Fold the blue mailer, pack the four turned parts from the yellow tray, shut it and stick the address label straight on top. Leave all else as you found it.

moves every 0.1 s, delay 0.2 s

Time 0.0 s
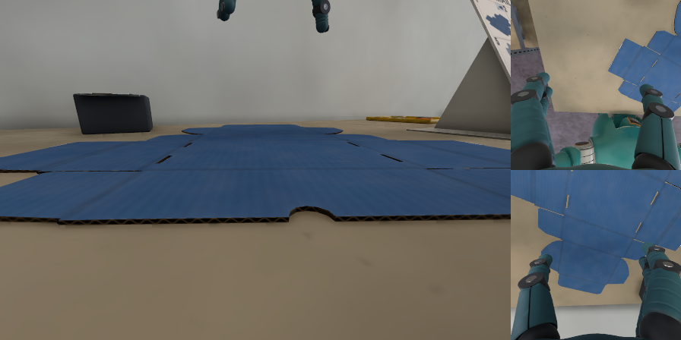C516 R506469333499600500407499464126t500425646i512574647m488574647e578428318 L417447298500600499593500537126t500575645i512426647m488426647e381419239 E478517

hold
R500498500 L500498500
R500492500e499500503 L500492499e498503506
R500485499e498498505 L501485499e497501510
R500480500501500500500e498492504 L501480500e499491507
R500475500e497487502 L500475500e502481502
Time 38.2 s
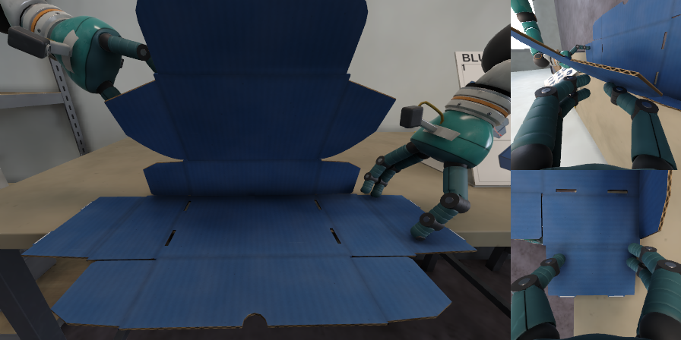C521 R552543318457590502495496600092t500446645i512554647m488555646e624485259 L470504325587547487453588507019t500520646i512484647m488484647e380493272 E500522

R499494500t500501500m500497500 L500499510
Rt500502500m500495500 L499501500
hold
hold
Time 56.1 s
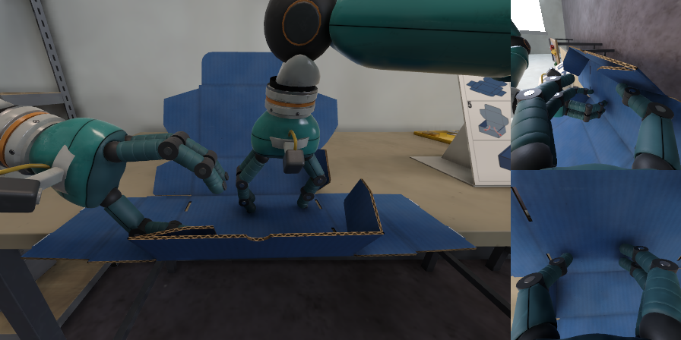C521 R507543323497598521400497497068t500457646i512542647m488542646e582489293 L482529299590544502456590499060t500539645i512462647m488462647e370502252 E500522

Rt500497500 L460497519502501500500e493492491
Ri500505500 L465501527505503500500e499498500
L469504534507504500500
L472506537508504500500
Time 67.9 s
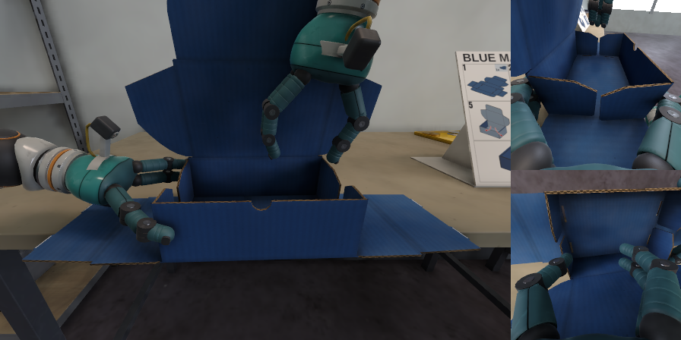C522 R517518317479597508402480496069t500456645i512542647m488542646e598479287 L475536316597524504504499400126t500588635i512417639m488418641e375509254 E500522

R549502502490497528500 L500504500t500493504i500507503m500510504
R550503501490497527500 Lt500492505i500508504m500511505
R551506499491498528500 L500504499t500491505i500509504
R555514493494500527500 L500504499499500500500t500490506i500510505m500512505
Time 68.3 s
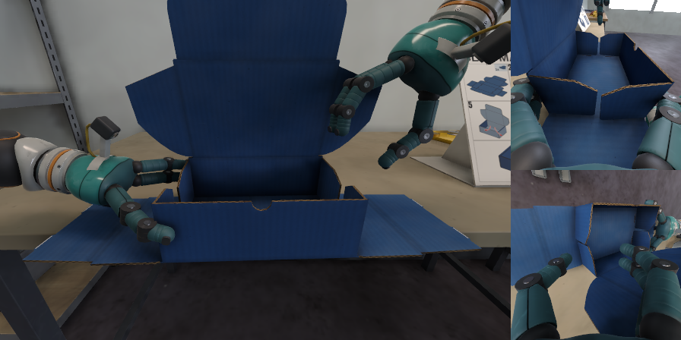C521 R537517317441581492419441498070t500456646i512543647m488542646e620484266 L475536316597524504505499400126t500589635i512419640m488419642e375509254 E500522

R558522487498503524500 Lt500489506i500512505m500513505
R556529480502506520500
R552535476505509516500e513516450 Lt500487507i500514506m500514506
R546542475506513512500e510515449 Lt500486507i500515506
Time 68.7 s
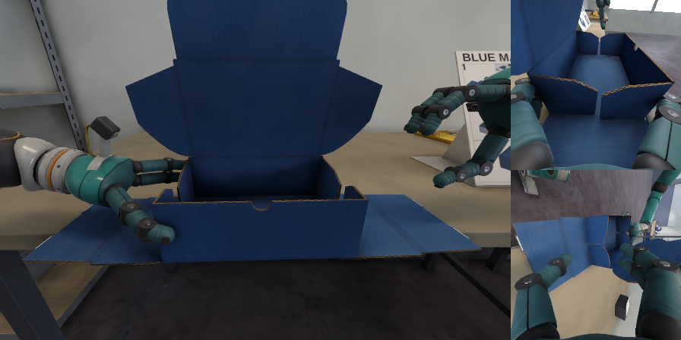C522 R561522314415551488449414504070t500456646i512543647m488542646e628493248 L475536316597524505505499400126t500589635i512420641m488420642e375509253 E500522

R538548477506517509500e504520450
R520555481504523506500e497525449 Li500516506m500514505
R503559485501526502500e492527448
R495551489500523500500e489524457
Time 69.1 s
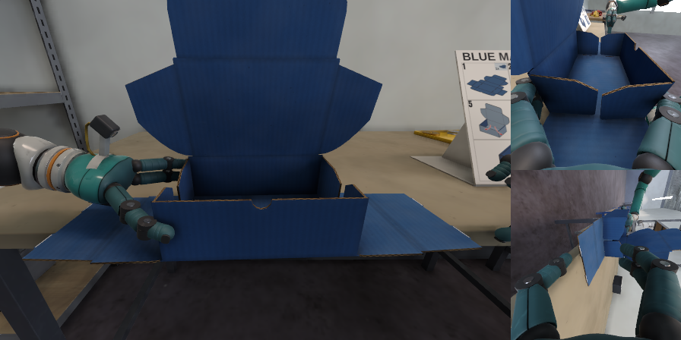C521 R581538304406533509467406504070t500456646i512543647m488542646e632500226 L475536316597524505505499400126t500589636i512421642m488420643e375508254 E500522

R496538492500518500500e489519468 Lt500487507i500517507m500513505
R498520496500510500500
Lt500488506i500518506
hold
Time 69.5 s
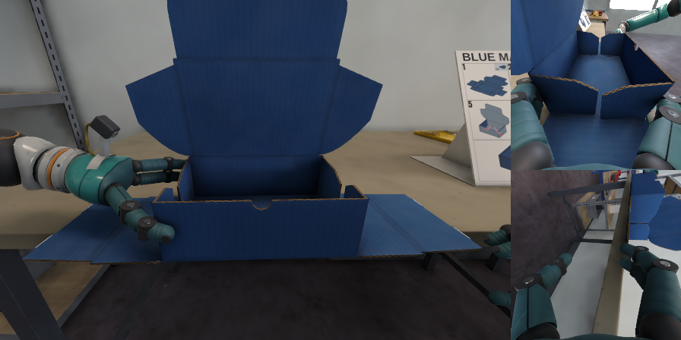C521 R581560299414530540472405513070t500456646i512543647m488542646e627510208 L475536316597524505505499400126t500589635i512421642m488421643e375509254 E500522

Li500519506m500512504
R497500500t500504500i500496500m500496500
R484498500i500497500m500497500
R471494499t500513498i500490499m500490499
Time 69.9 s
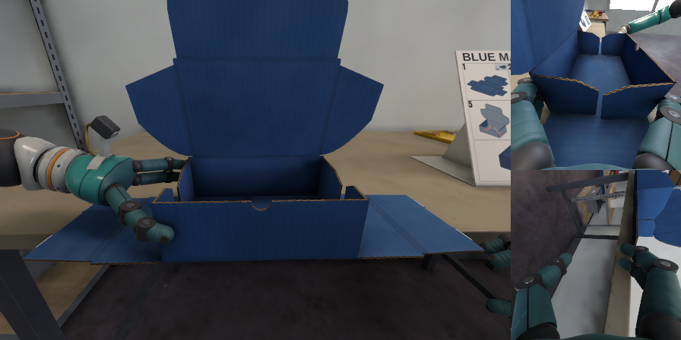C522 R581562299415531543473405514070t500456646i512543647m488542646e626511206 L475536316597524505505499400126t500590635i512423643m488422643e375509253 E500522

R474482500500498499500t500503500i500498500m500498500
R485470501499495498500t500512498i500490499m500490499e513478507
R490464506498492497500t500496501i500503501m500503501e516471517
R489464510498491496500i500503500e513473523
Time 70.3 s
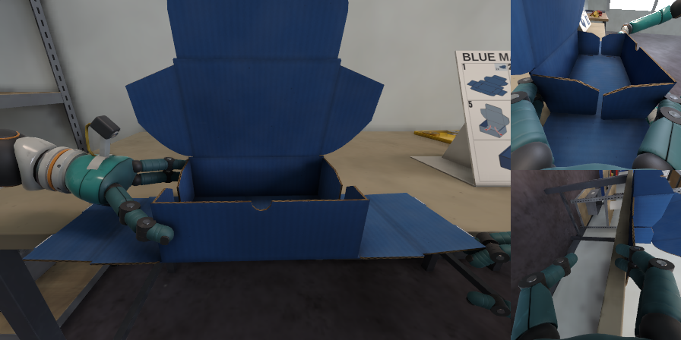C522 R572558299415531542472405514054t500465645i512536646m488535646e627511205 L475536316597524505505499400126t500591634i512423643m488422643e375509254 E500522

R484466513499489496500i500506500m500508501e510477529
R480469514499488496500i500505500
R476472515498487495500i500505500m500504500
R473474515498486495500i500506500m500500499 Lt500488506i500520507m500510504
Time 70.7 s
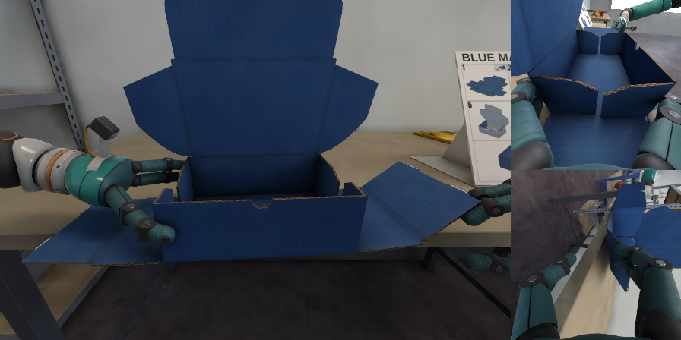C521 R567543302412537530465407511058t500462646i512535646m488537647e633499214 L474536317597524506507499400126t500590635i512422642m488421642e374509253 E500522

R470479516499486495500m500499500
R471483516500487496500m500498500
R482490511500492497500i500506501
R494497504
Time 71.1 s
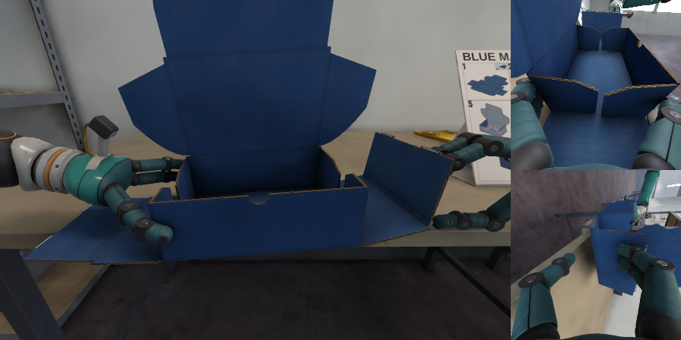C521 R556532308410543511457410505060t500461646i512537646m488539646e632495232 L474536316597524506506499400126t500591634i512422642m488421642e374509253 E500522

Ri500499500 Lt500480512i500525509m500516507
Ri500497500
R500500500500501501500t500495500i500502500m500505500
R505501495500504502500t500485499i500512500m500514500e505495489
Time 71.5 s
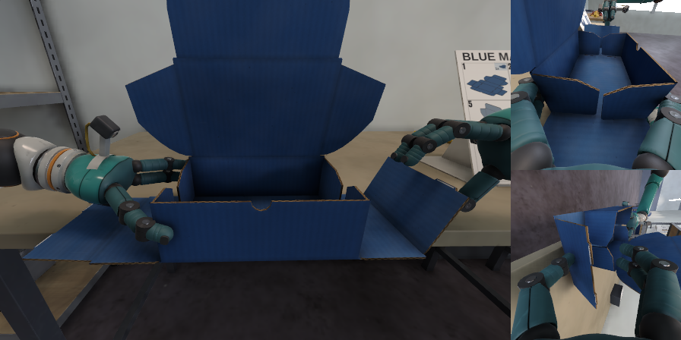C521 R551529311411546504454411502063t500460646i512542647m488538647e630495238 L475536316597524505505499400126t500591634i512424643m488422643e375509254 E500522

R510502491500507503500t500475499i500520500m500521500
R512503489500509503500t500474498i500519500m500519500 Lt500479511m500514505
R511504489500509503500t500486499
R507505490501509503500t500498500
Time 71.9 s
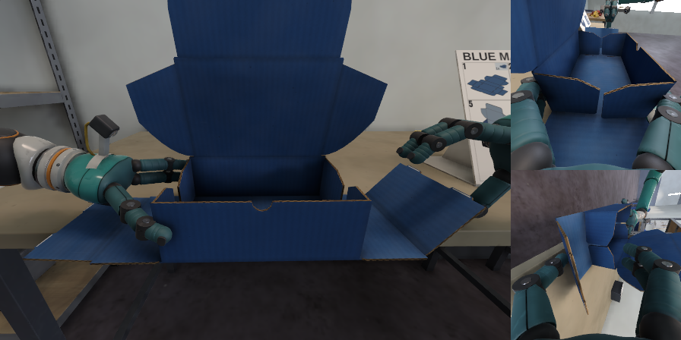C522 R553529309411544509457410505088t500445645i512551647m488551647e632493234 L474536316597524505505499400126t500593634i512424644m488423644e375508254 E500522

R504506492501509504500t500504501
R501507493501509504500
R499508493501509504500
R495508494501509504500
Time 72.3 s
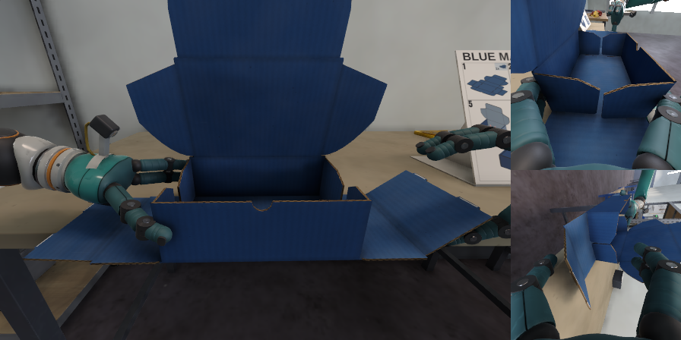C521 R557532305411539522462408509111t500434645i512562647m488562647e634493223 L474536316597524505505499400126t500593634i512424644m488423644e375508254 E500522

R492507496501509503500
R488506497501509503500 Lt500478511i500526507m500513504
R484505498501509503500e498504493
R482502499501506502500
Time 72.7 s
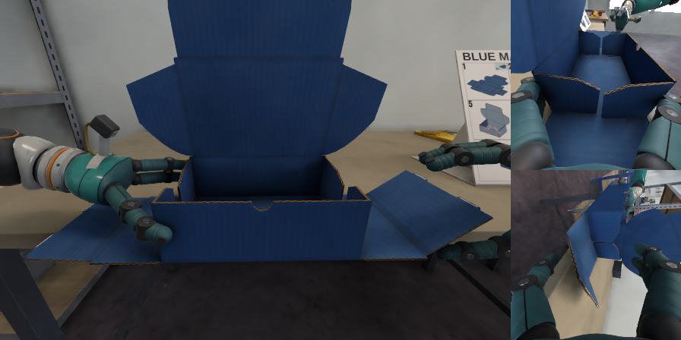C521 R555535302413534535468406513110t500435645i512563647m488562647e634497215 L475536316597524505505499400126t500593634i512424644m488423644e375508254 E500522

R482499499500503501500
R481498500
R482496500
R488490500
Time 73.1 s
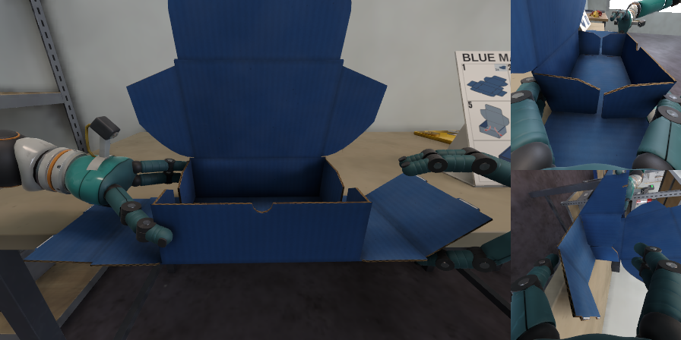C521 R548536302415531543473405514110t500435645i512563647m488562647e633498214 L475536316597524505505499400126t500592634i512424644m488423644e375509253 E500522

R494484500500498499500
R495481502500495499500t500503501
R492481505499492498500
R489483509498489497500t500504501
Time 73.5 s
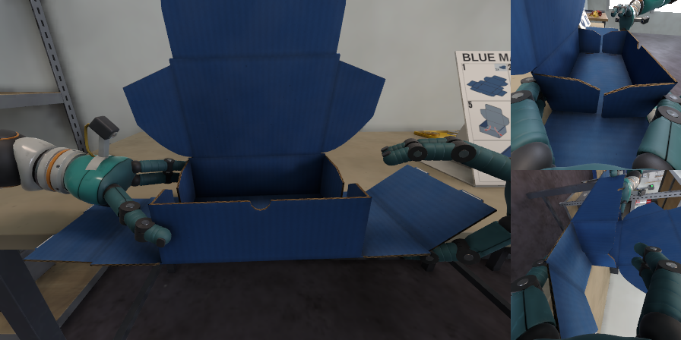C521 R542532302415532543472405514112t500433645i512563647m488562647e634495218 L474536316597524504505499400126t500593634i512424644m488423644e375509253 E500522

R488486512498488496500t500504501e498489534
R488489513499487495500t500504501
R487489513499487496500 Lt500478511m500512505
R490493509499492498500t500506502
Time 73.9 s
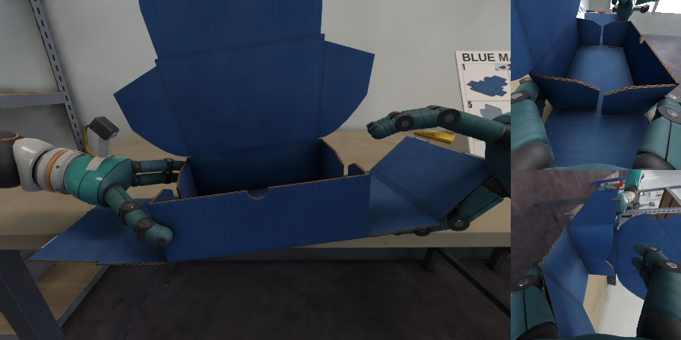C521 R539525305412537529465407512111t500434645i512563647m488562647e634489229 L474536317597523506506499400126t500592635i512423643m488422644e375509253 E500522

hold
Rt500507502
Rt500508502
R498501501499498501500
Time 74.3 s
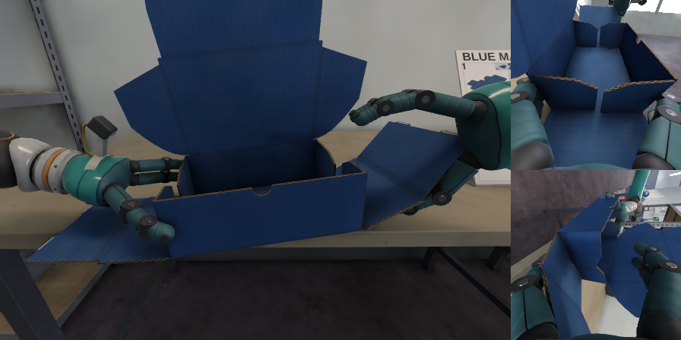C522 R536522308411542520459409508112t500433645i512563647m488562647e633488237 L474536317597524508508499400126t500591636i512421642m488420643e374508252 E500522

R504507505499495502500t500508502
R510513509499493502500t500508502
R515514511499492502500
R518512511499492501500
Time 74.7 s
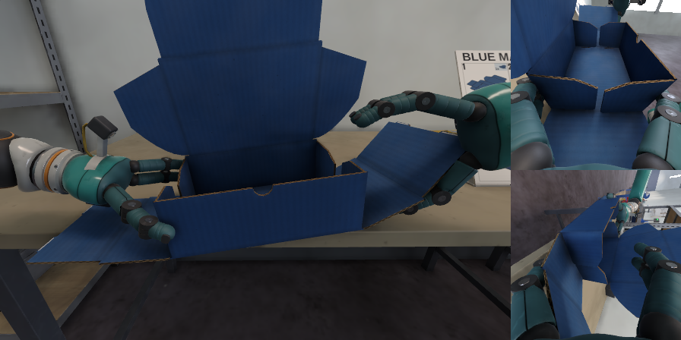C521 R537523309411542518459409507110t500435646i512563647m488562647e632489238 L474536317597524507508499400126t500590636i512421643m488420643e374508253 E500522

R520508510499493501500 Lt500472510i500511503m500521505
R522505509500495501500t500502500e496503507 Lt500477507i500503501m500519503
R519504508500496500500t500500499 Lt500480505i500503501m500517501
R515503506500497500500t500498499 Lt500484502i500508500m500513498
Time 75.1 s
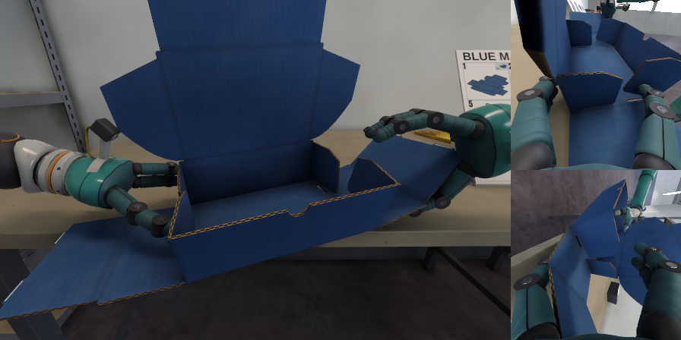C522 R545528313409541507459409503104t500441647i512563647m488562647e630495241 L475537316597524504505498400110t500568646i512446651m488437649e375509253 E500522

R508502503t500497499 Lt500487500i500509500m500510498
Rt500497500 Lt500487497i500512498m500509497
R500500500t500497500 Lt500487495i500512497m500510497
Lt500486494i500515496m500514496
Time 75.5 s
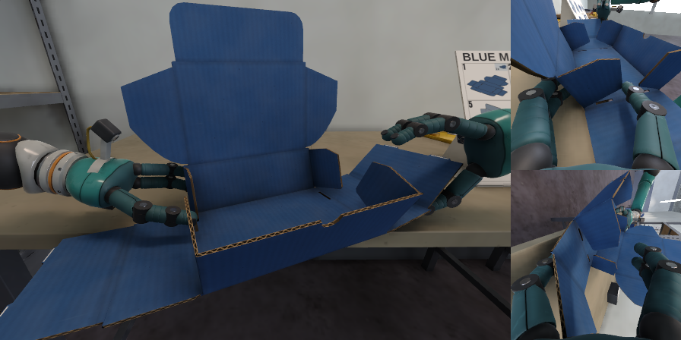C522 R551529315409540504460409501106t500440646i512563647m488562647e629496243 L475537316597524504505498400075t500546651i512450651m488457649e375509253 E500522

Rt500498500 Lt500484494i500517495m500516496
Rt500499499 Lt500479493i500523494m500523495
Lt500486496i500516497m500516498
Lt500494499
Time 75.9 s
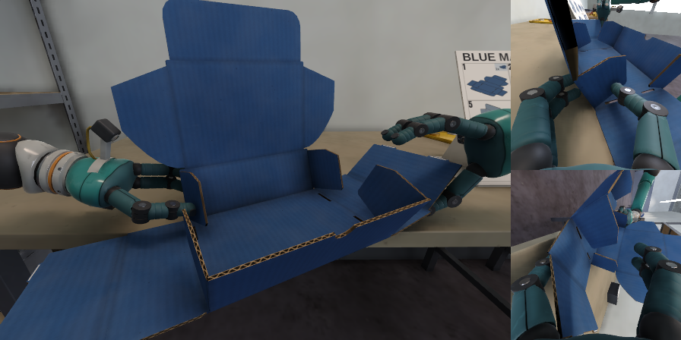C522 R551529315409540504460409501109t500436646i512563647m488562647e629496243 L475537316597524504505498400041t500528645i512467647m488473645e375509253 E500522

Lt500497501i500506500m500506501
Li500506500
Lt500495500i500506500m500505500
Lt500493498i500507499m500506499
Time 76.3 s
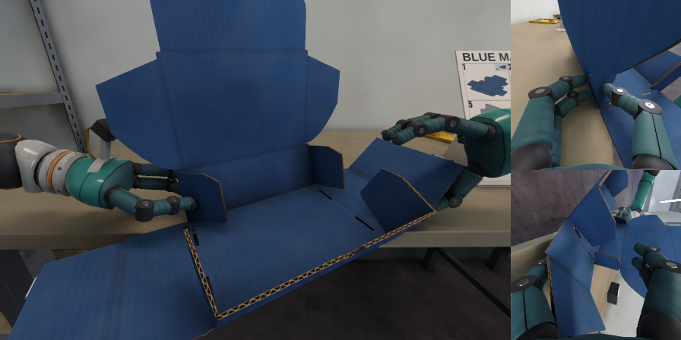C522 R551529315409540504460409501110t500435645i512563647m488562647e629496243 L475537316597524504505498400016t500517642i512481644m488488643e375509253 E500522

Rt500501501 Lt500491497i500508498m500506498
Lt500491497i500508498m500507498
Lt500491497i500508498m500507498
Lt500491497i500508498m500507498
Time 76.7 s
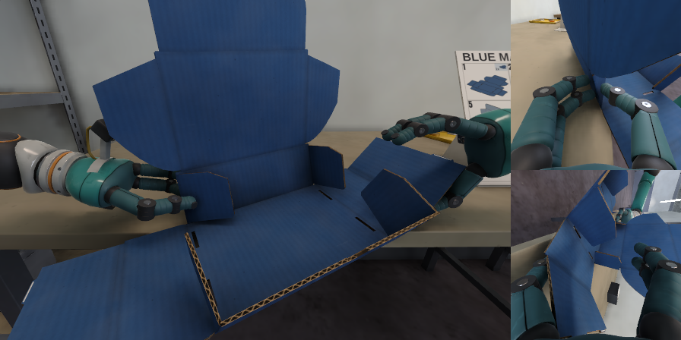C522 R551529315409540504460409501110t500435645i512563647m488562647e629496243 L475537316597524504505498400008t500514643i512485645m488493644e375509253 E500522

Rt500502500 Li500507499
R503500499 Lt500491497m500506498
R511500498 Lm500507497
R520500496 L500500500498500501500t500490496i500507498
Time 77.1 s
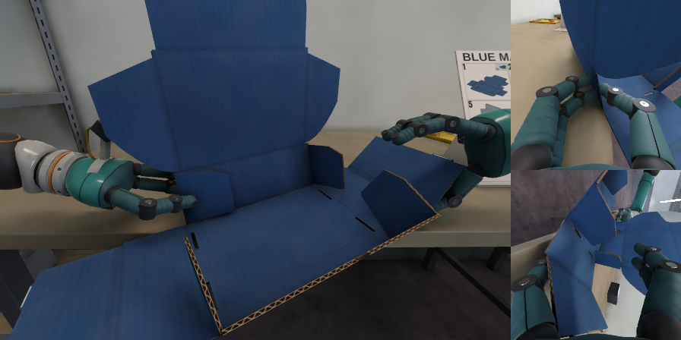C522 R551529315409540504460409501110t500436646i512563647m488562647e629496243 L475537316597524504505498400003t500512643i512488645m488496643e375509253 E500522

R529501494 L500498500493500502500t500490496i500508498m500508497e497489507
R533500491t500499500 L500497502490501503500t500490496m500509497
R533497488e509485485 L499498507494503502500m500510496
R531495486 L499500513498506501500t500489495m500511495
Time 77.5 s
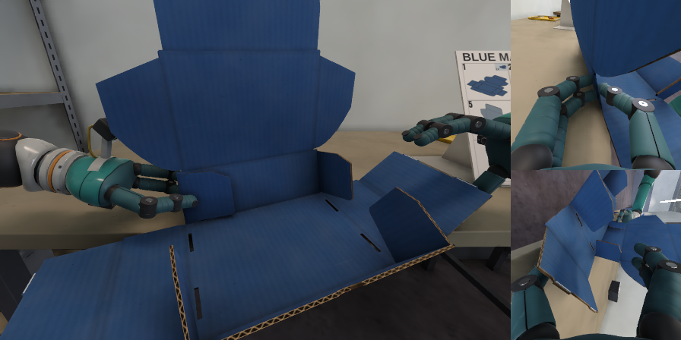C522 R559529314409540504460409501108t500437646i512563647m488562647e630494239 L475537316597525503505493400001t500511643i512489645m488496644e375507255 E500522

R526494487 L498500518499509500500i500507497
R518495490499499500500e503497490 L498500521500511500500
R509498495 L498500522500512500500
L499500522500512501500
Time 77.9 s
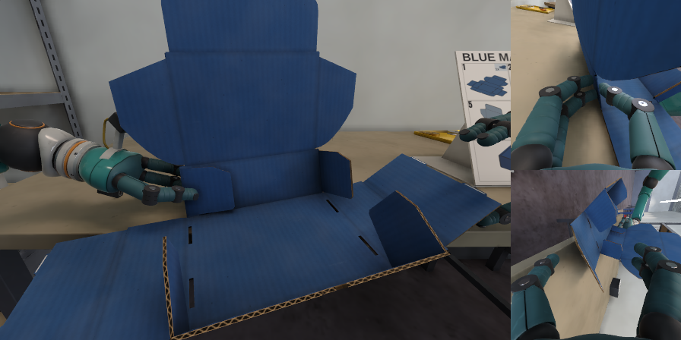C522 R573527308409540504460409501109t500436646i512563647m488562647e634488232 L474536321596527493497488401001t500511644i512489646m488496644e379506262 E500522

R500500500 L499500522500511501500
L498500521500511500500
R500500500 L498499521500511500500
L499499521500511501500t500488495i500509497m500511495
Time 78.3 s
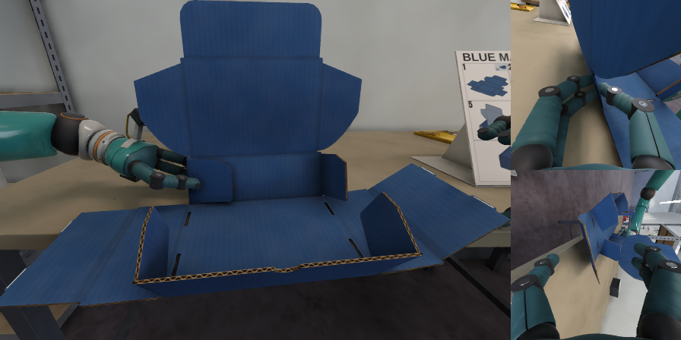C522 R575527306409540503460409502109t500436646i512563647m488562647e634489231 L474537330593527477479488403001t500511644i512489646m488497644e391506275 E500522

L499500518500509501500t500486494i500510497m500512494
L499501512500506500500t500484492i500512495m500514492
L499504505500503500500t500486493i500511496m500513493
L499505501t500484492i500512495m500514492
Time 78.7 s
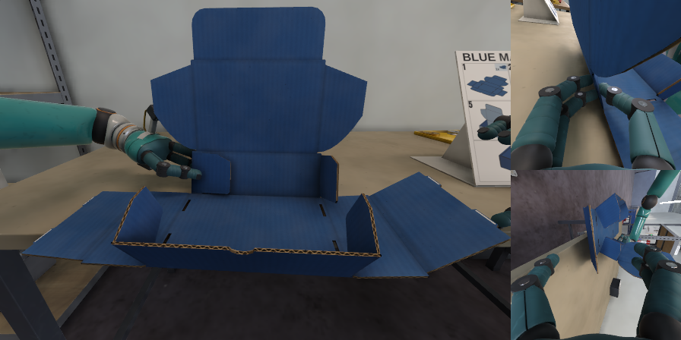C522 R575527306409541503460409502109t500436646i512563647m488562647e634489231 L473536338588527462464488407001t500511644i512489646m488497644e409501288 E500522

Lt500483491i500513494m500515491
L500501500
Lt500482491m500516491
Li500513495
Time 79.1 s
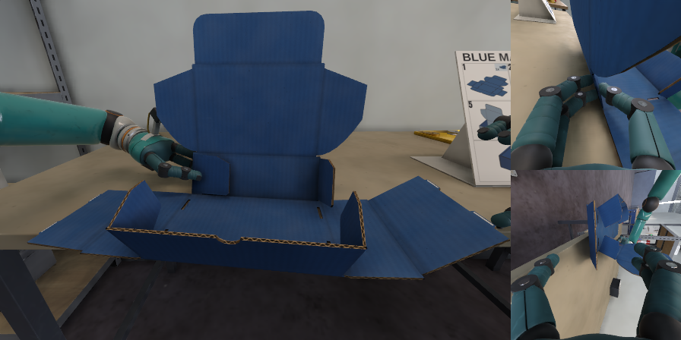C522 R575527306409540503460409502109t500436646i512563647m488562647e634489231 L473538339587527460462488408001t500511644i512489646m488497644e415500291 E500522

hold
hold
L500500499
L500499499
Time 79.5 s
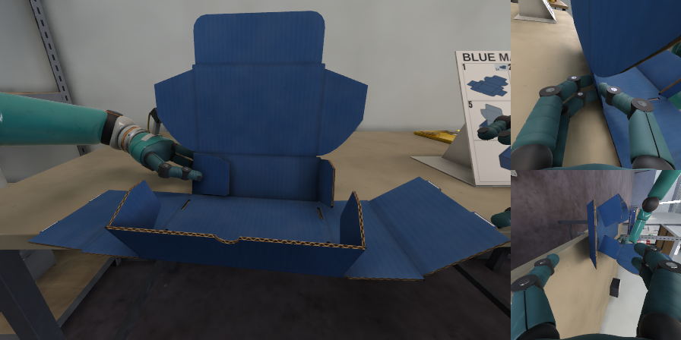C522 R575527307409540503460409502109t500436646i512563647m488562647e634489231 L473538339587527460462488408000t500511644i512489646m488498644e415500291 E500522

hold
Lt500486493i500510496m500514492
Lt500489496i500507498m500512494
hold
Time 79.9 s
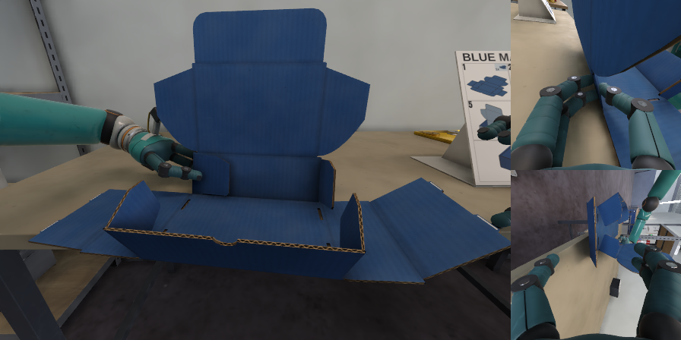C522 R575527307409540503460409502109t500436646i512563647m488562647e634489231 L473538339587527460462488408000t500511644i512489646m488497644e414501291 E500522

L500501500500498500500t500489495
L499501501500496500500t500488495i500509497m500513493
L499501501500494500500
L499500501500494500500
L499501501500494500500
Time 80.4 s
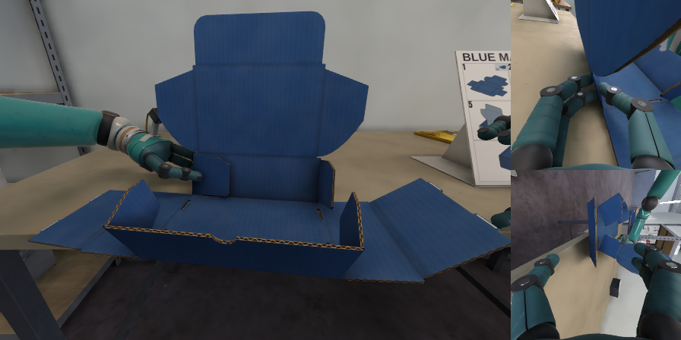C522 R575527307409540503460409502109t500436646i512563647m488562647e634489231 L473538339589527464466488407001t500511644i512489647m488497644e412501289 E500522

L499501501501494500500
L499501501500495500500
L499500500500498499500
L500500500m500514492
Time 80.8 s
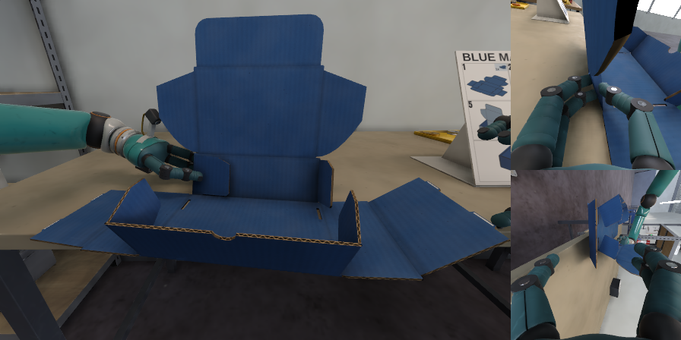C522 R575527307409540503460409502109t500436646i512563647m488562647e634489231 L473538340592528472474488404001t500511644i512489647m488497644e405504285 E500522

hold
Lt500489495i500508496m500513493
Lt500495498i500504498m500506497
Lt500501500i500499500m500499500
Lt500502500i500498500m500498500
Lt500503500i500497500m500497500
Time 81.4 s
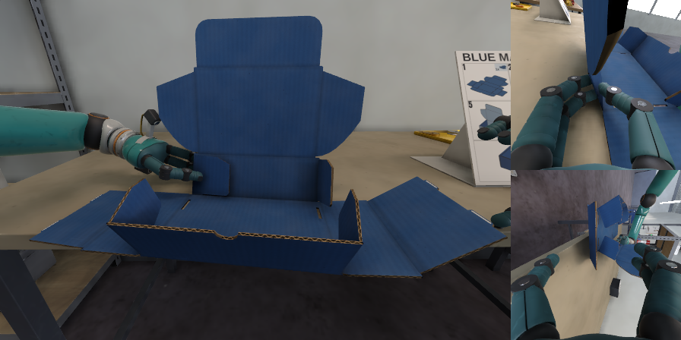C522 R575527307409540503460409502109t500436646i512563647m488562647e634489231 L473538340592527472475488404002t500511644i512489647m488497644e404504285 E500522

Lt500504500i500496500m500497500
Lt500510500i500490499m500486500
Lt500521500i500481499m500477501
Lt500531499i500477499m500475502
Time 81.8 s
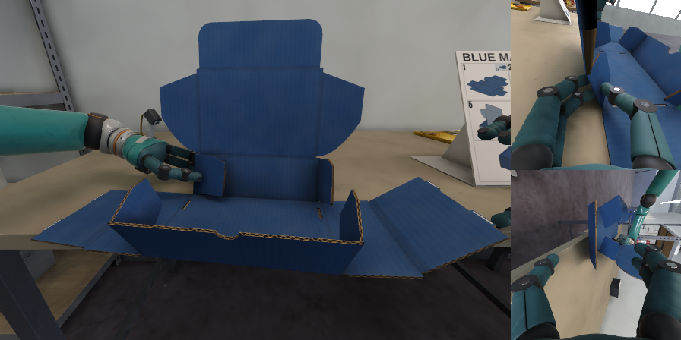C522 R575527307409540503460409502109t500436646i512563647m488562647e634489231 L473538340592527473475488404011t500516645i512484647m488492645e404504285 E500522

Lt500526500i500479500m500475502
Lt500512501i500488500m500483501
Lt500500501m500490500
hold
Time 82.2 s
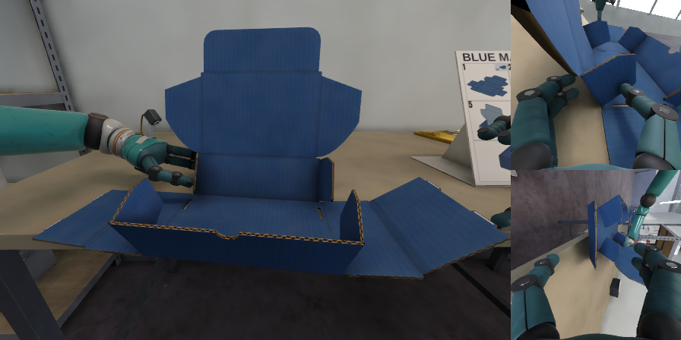C522 R575527307409540503460409502109t500436646i512563647m488562647e634489231 L473538340592527473475488404067t500546645i512460647m488464647e404504285 E500522

L500500501
L500500502
L500500503
L499500503
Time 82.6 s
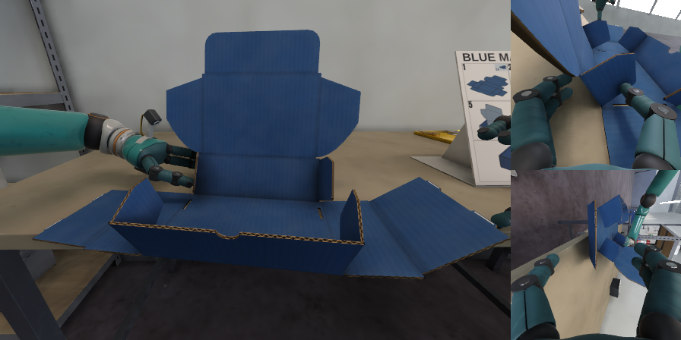C522 R575527307409540503460409502109t500436646i512563647m488562647e634489231 L473538340592527473475488404070t500545646i512458647m488457647e404504285 E500522

L491500504
L481500505
L469497500501500500500
L460493492503502500500e476491492
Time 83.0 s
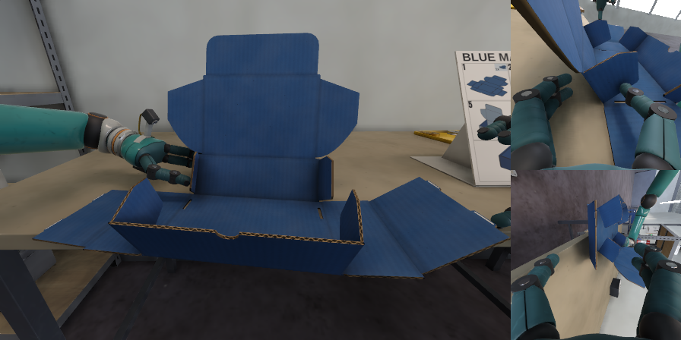C522 R575527307409540503460409502109t500436646i512563647m488562647e634489231 L470538342592527473475488404070t500544646i512458647m488457647e406503286 E500522

L462489488511505501500e471489489
L475487487521510501500e473489488
L486486487526512500500e477490489
L493488488527513500500
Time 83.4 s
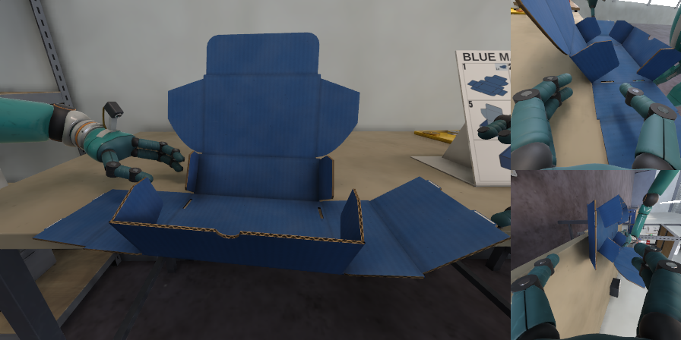C522 R575526307409540503460409502109t500436646i512563647m488562647e634489231 L455535339591531472470500405070t500544646i512458647m488457647e398500283 E500522

L495486490527513500500
L496488490527513500500
L496488491527512500500
L496488490527513500500
